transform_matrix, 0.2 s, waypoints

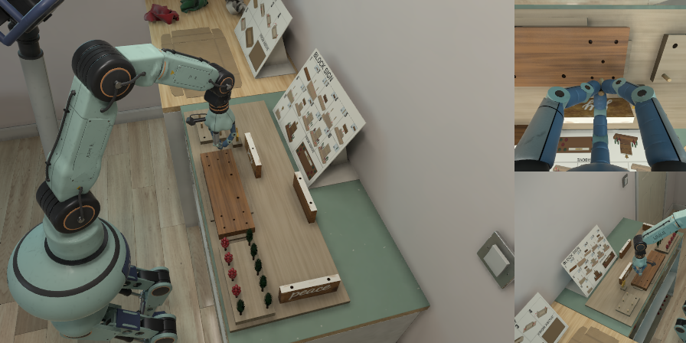R 400 214 120, 0 1 -100, 50 87 1, 4, tips 0 -9 146, 10 5 146, -9 5 146. Base. Camera 257 -720 1033, 18 64 -74, 97 -25 2
matrix: -0.866 0.500 -0.002 0.400 0.500 0.866 0.007 0.214 0.005 0.005 -1.000 0.120; gripper: 0.004; thumb: 0.000 -0.009 0.146; index: 0.010 0.005 0.146; middle: -0.009 0.005 0.146
base: 0.000 0.000 0.000

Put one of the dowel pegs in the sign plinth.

matrix: -0.866 0.501 -0.001 0.412 0.501 0.866 -0.001 0.163 0.001 -0.001 -1.000 0.112; gripper: 0.000; thumb: 0.000 -0.004 0.144; index: 0.003 0.002 0.143; middle: -0.002 0.001 0.143
